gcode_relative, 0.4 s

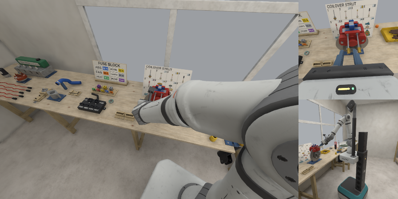R 351 383 296, 77 24 -60, 30 -95 0, 28. Base. Head 31 48. Camera -9 190 765, 58 34 -74, 51 -86 0

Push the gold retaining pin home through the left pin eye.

G91 G1 X2.6 Y0.4 Z-4.3 A0.3 B-0.5 C0.0 S28.4
